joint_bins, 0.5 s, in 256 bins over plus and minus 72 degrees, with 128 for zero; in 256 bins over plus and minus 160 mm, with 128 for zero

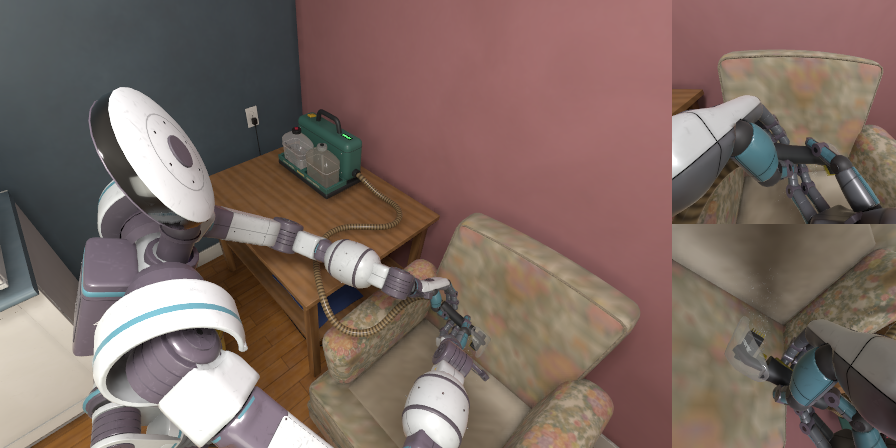R joints 69 47 -61 87 -101 26 4, 864 -191 739, 88 48 -4, -22 34 -92, 31, tips 21 30 153, 29 83 154, 5 80 154. L joints 74 15 -65 88 3 -63 104, 842 -145 770, 31 -50 -81, -91 -41 -10, 25, tips 21 -32 153, 29 -79 154, 5 -75 154. Torso joints 420. Base. Camera 198 -586 1797, 32 66 -68, 90 -43 0

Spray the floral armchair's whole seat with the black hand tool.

129 131 128 123 132 130 118 36 128 128 128 128 128 128 128 128 128 128 120 129 117 124 137 134 22 128 128 128 128 128 128 128 128 128 128 128 128 128
